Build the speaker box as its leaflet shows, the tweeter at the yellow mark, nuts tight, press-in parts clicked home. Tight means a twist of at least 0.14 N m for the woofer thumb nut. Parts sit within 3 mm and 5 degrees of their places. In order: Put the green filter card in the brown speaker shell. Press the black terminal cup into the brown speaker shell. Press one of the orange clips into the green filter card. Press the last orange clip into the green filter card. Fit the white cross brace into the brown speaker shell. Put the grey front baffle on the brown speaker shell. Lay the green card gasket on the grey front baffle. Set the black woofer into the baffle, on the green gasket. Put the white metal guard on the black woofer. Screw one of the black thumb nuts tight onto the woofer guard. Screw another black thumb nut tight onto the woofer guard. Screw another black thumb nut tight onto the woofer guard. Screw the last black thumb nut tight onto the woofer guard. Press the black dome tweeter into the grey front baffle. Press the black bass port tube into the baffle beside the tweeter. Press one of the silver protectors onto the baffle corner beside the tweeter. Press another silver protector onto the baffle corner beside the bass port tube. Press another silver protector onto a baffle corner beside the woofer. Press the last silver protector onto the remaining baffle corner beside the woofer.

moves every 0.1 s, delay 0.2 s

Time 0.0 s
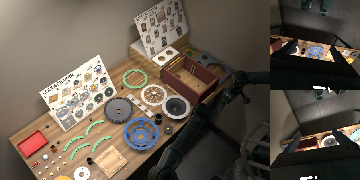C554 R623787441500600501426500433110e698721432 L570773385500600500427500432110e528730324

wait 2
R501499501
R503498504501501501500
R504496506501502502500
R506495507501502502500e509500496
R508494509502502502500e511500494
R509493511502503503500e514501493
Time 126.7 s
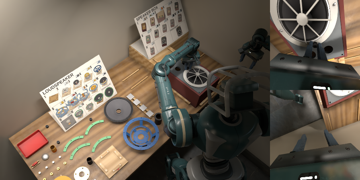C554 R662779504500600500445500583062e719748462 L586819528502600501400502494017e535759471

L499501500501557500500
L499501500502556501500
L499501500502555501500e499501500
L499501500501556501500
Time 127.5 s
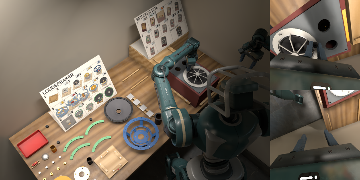C554 R662779504500600500445500583062e719748462 L586819528502600500504500600017e535762472

L499501501502556501500e500500500
L499501501502556501500
L499501501502556501500
L499501501502556500500e497501499
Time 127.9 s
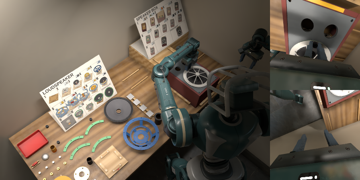C554 R662779504500600500444500583062e719747462 L586819528502600500577499564017e535763472

L499501501502556500500
L499501501502553500500
L499500501501534500500
hold
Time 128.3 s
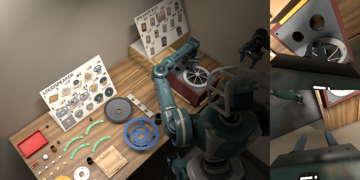C554 R662779504500600500445500583062e719747462 L586819528501600500599499486017e535764472

hold
hold
L499500501500500500510
L499500501500500500506
hold
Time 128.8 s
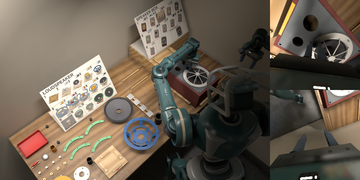C554 R662779504500600500445500583062e719747462 L586819528502600500594499467017e534765472

hold
L501500500500487500500
L501500500500465500500e501496500
L500500500499450500500
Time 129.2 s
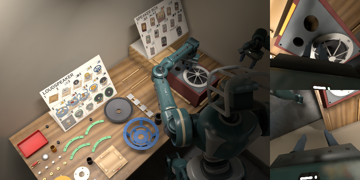C554 R662779504500600500445500583062e719747462 L585819528502600500595499469023e534765472

L500500500499444499500
L500500500499444499500e500497500
L500500500499443500500
L500500500499443500500
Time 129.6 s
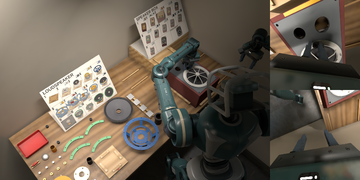C554 R662779504500600500444500583062e719748462 L586819528502600501592498540023e534763472

L500500500499444499500e500497500
L500500500499445499500
L500499500499444499500
L500500499498444499500e501495500
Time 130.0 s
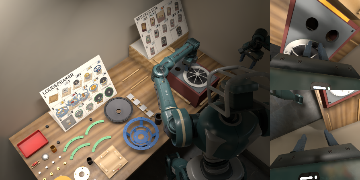C554 R662779504500600500445500583062e719748462 L586819528502600501532499595023e534762472

L500501500498444500500
L500500500499444500500
L500500500499443500500
L500499500499443499500e499497499
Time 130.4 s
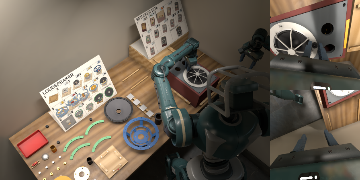C554 R662779504500600500444500583062e719748462 L586819528501600500460500592023e535761471

L500500500499444499500
L500500500499444499500e500494499
L500500500499444500500
L500500500499444500500
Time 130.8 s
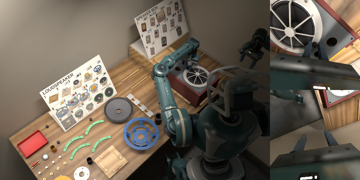C554 R662779504500600500445500583062e719748462 L586819528502600501402501521023e535759471

L500500500499444499500e501496500
L500500500499445499500
L500500500499444499500
L500500500499444499500e501496500
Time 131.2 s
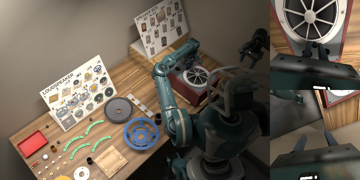C554 R662779504500600500445500583062e719748462 L586819528501600501413501451023e535758471

L500500500499444499500
L501500500499444500500e503494499
L500500500499444500500
L500499500499456499500
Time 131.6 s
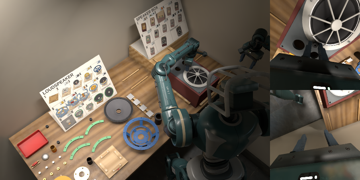C554 R662779504500600500445500583062e719747462 L586819528502600501478501402023e535757471

L500500500499478499500
L500500500500494500500
hold
hold
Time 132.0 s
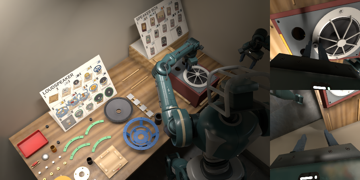C554 R662779504500600500445500583062e719748462 L586819528502600500538500408023e536755471

L499500500500501500491
hold
hold
hold
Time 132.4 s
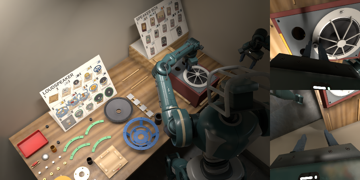C554 R662779504500600500445500583062e719748462 L586819528501600501538500408019e536755471

L500500500500512500500e501498500
L500500500501534500494
L500500500501551501500
L500500500501556501500e500505501
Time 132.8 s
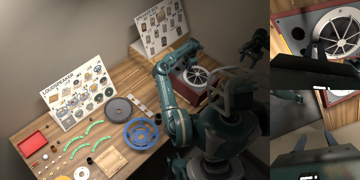C554 R662779504500600500444500583062e719747462 L586819528502600500532500405017e536755471

L500500500501557500500
L500500500501556500500
L500500500502556500500e498504501
L500500500502556500500
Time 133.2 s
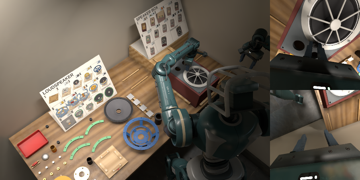C554 R662779504500600500445500583062e719748462 L586819528502600500446501416017e536758471

L500500500502557501500e499501500
L500500500501556501500
L499500500501556500500
L499500500501556500500e499504501
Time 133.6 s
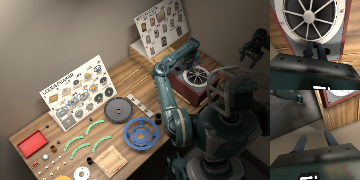C554 R662779504500600500444500583062e719747462 L586819528501600501401501484017e535759471

L499500500501556501500
L499500500501556501500e500502500
L499500500501556501500
L499500500502556501500e499501500
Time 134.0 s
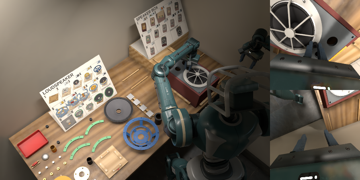C554 R662779504500600500445500583062e719748462 L586819528502600500416501554017e535761471

L499500500502556501500
L499500500501556501500
L499500500501556501500e500500500
L499500500501557500500
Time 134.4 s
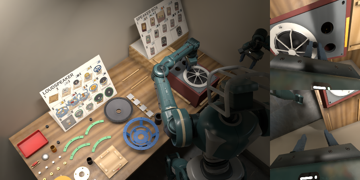C554 R662779504500600500445500583062e719748462 L586819528502600501494500600017e535763472

L499500500502556500500
L499500500502556501500
L499500501502556501500e500500500
L499500501501556500500
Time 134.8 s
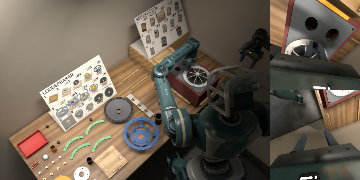C554 R662779504500600500444500583062e719748462 L586819528502600500570498571017e534764472

L499500501501556500500
L499500501502556500500e500500501
L499500501502544500500
L499500501501522500500
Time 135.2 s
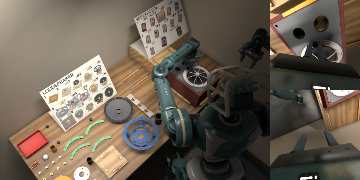C554 R662779504500600500445500583062e719748462 L586819528501600500600498496017e535764472

hold
hold
L499500501501499500510
L499500501501499500506
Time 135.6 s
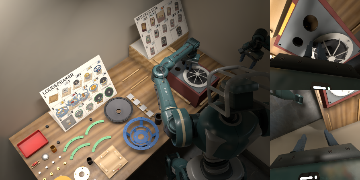C554 R662779504500600500445500583062e719748462 L586819528502600500594499467017e535764472

L500500500
L501500500500500500500
hold
hold
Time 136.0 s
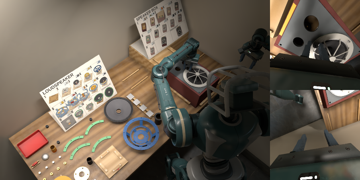C554 R662779504500600500444500583062e719748463 L585819528502600501594499467027e534764472

L500500499500496500500
L500500499499477500500
L500500500499456499500
L500500500499446499500e500497500
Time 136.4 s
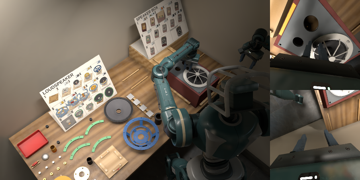C554 R662779504500600500444500583062e719748462 L586819528501600501596499473023e534764472

L500500500499444500500
L500499500499443500500
L500500500499443499500e501497501
L500500500499445499500
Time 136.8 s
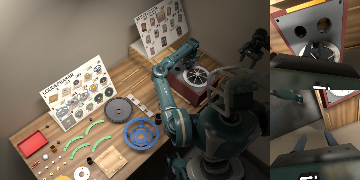C554 R662779504500600500445500583062e719748462 L586819528501600501592498540023e534763472

L500500500499444499500
L500500500499443500500e502496500
L500500500498444500500
L500499500499444499500
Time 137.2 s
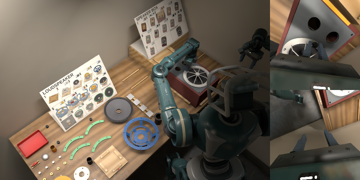C554 R662779504500600500444500583062e719747462 L586819528502600501532499595023e534763472

L500500500499443499500e500497500
L500500500499443499500
L500500500499444499500
L500500500499445499500e501496500
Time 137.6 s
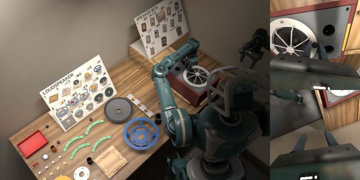C554 R662779504500600500444500583062e719747462 L586819528501600501441500581023e535761471

L500500500498444500500
L500500500499444500500
L500501500499443499500e501495500
L500500500499444499500
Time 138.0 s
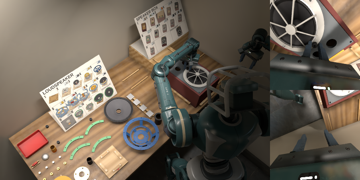C554 R662779504500600500445500583062e719748462 L586819528501600500401501511023e535760471

L500499500499444499500
L501500500499444499500
L500500500499444499500e502493500
L500500500499444500500
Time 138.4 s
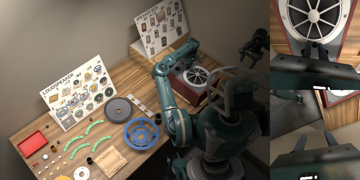C554 R662779504500600500445500583062e719748462 L586819528501600501419502442023e535758471

L500500500499444500500
L500500500499444499500
L500500500499448499500e501494499
L500500500499467500500
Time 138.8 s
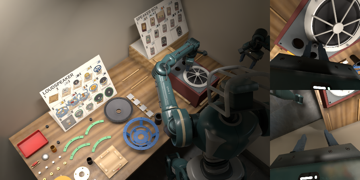C554 R662779504500600500445500583062e719747462 L586819528501600501499501400023e536756471

L500500500500488500500
L500500500
hold
L500499500500500500491
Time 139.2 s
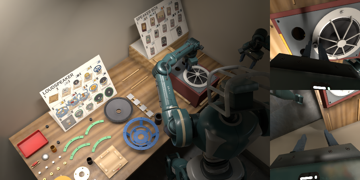C554 R662779504500600500445500583062e719747462 L586819528501600501538500408023e536755471

hold
hold
L500500500500500500494
hold
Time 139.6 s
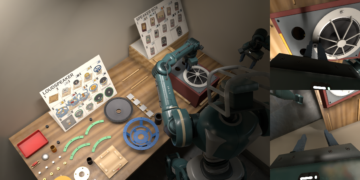C554 R662779504500600500445500583062e719747462 L586819528501600501538500408017e536755471

hold
L500500500500504500500
L500500500500524500500
L500500500501544500500
L500500500501554500500e499505501
L500500500502556501500
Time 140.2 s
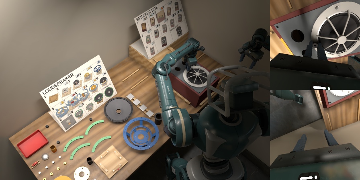C554 R662779504500600500445500583062e719747462 L586819528502600500506500400017e536756471

L500500500502557501500
L500500500501557500500e498504500
L500500500501556500500
L500500500501556500500e499502500
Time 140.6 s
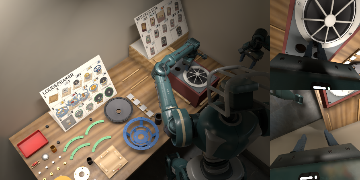C554 R662779504500600500445500583062e719748462 L586819528501600501437501422017e535758471

L500500500501555500500
L500500500501556501500
L499500500502556501500e499504501
L499500500501556500500
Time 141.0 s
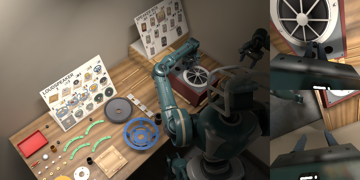C554 R662779504500600500444500583062e719747462 L586819528501600500400501505017e535760471

L499500500501556501500e500501500
L499500500501556501500
L499500500501557501500
L499500500501556500500e499502500
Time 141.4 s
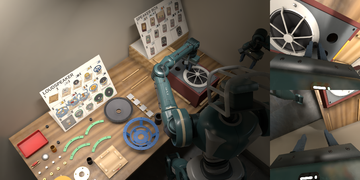C554 R662779504500600500445500583062e719748462 L586819528501600500436501577017e535761472

L499500500502556500500
L499500500502556501500
L499500500502556501500e499501500
L499500500501556501500
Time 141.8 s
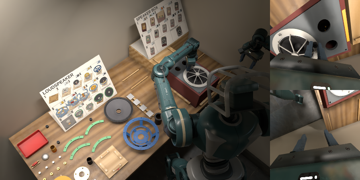C554 R662779504500600500445500583062e719748462 L586819528502600500515499599017e534763472

L499500500501555501500
L499500500502556500500e498501500
L499500500502556500500
L499500500502557501500
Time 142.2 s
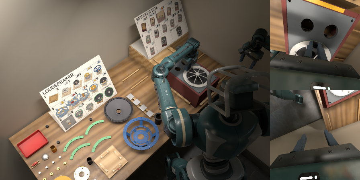C554 R662779504500600500444500583062e719747462 L586819528501600500577499564017e535764472

L499500500501557501500e500501500
L499500500501552500500
L499500500501532500500
L499500500500512500500
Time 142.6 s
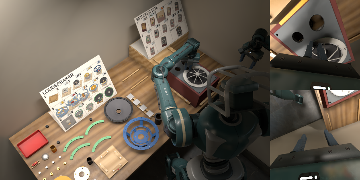C554 R662779504500600500444500583062e719747462 L586819528502600501597498477017e534764472

hold
hold
L499500500500499500510
L499500500500499500506
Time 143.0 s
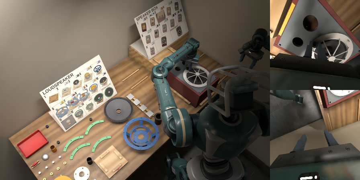C554 R662779504500600500445500583062e719747462 L586819528502600501594499466017e534765472

hold
L501500500
L501500500500496500500
L501500500499477500500
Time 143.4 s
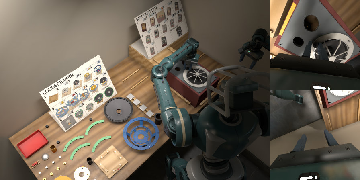C554 R662779504500600500444500583062e719747462 L585819528502600501594499467023e534765472

L500500500499456500500e500496499
L500500500499446500500
L500499500499444499500
L500500500499444499500e500498500
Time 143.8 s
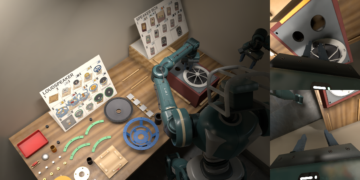C554 R662779504500600500444500583062e719747462 L586819528501600501598499521023e534764472

L500500500499443500500
L501500500499444500500
L500500500499444499500e500497500
L500500500499444499500
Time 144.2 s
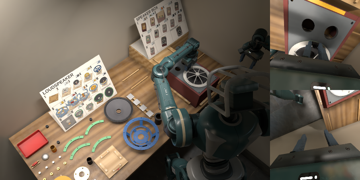C554 R662779504500600500445500583062e719747462 L586819528501600501551499586023e534763472

L500499500499443499500
L500500500499444499500e501495500
L500500500498444500500
L500500500498444500500
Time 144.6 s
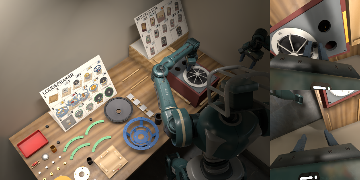C554 R662779504500600500445500583062e719748462 L586819528502600501470499595023e534762471

L500500500499444499500
L500500500499443499500e499496499
L500500500499443499500
L500500500499444500500
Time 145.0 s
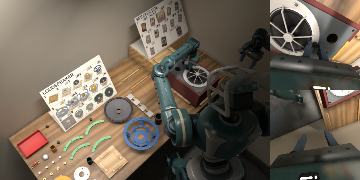C554 R662779504500600500444500583062e719748462 L586819528502600501414501551023e535761471

L500501500499444500500e501495499
L500500500499444499500
L500499500499444499500
L500500500499445499500e500496499
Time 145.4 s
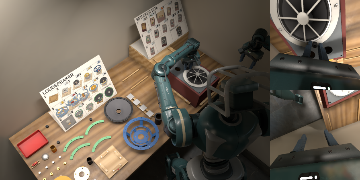C554 R662779504500600500445500583062e719747462 L586819528501600501409502460023e535759471

L500500500499444499500
L501500500499444499500
L500500500499443500500e502494499
L500500500499443500500
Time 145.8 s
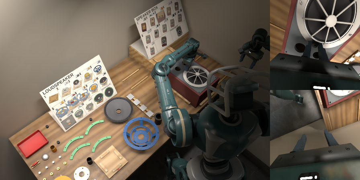C554 R662779504500600500445500583062e719748462 L586819528502600501468501405023e535758471

L500499500499447499500
L500500500499468499500
L500500500500488500500e501496499
L500500500500498500500
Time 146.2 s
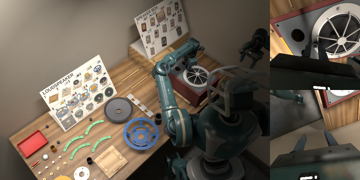C554 R662779504500600500444500583062e719747462 L586819528501600501537500407023e536756471

hold
L500500500500500500491
hold
hold
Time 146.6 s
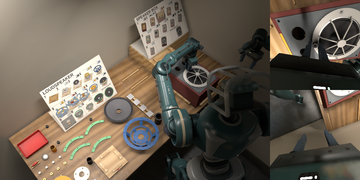C554 R662779504500600500445500583062e719748462 L586819528501600501539500408018e536755471

L500500500500501500494
L500500500500504500500
L500500500500523500500
L500500500501544500500
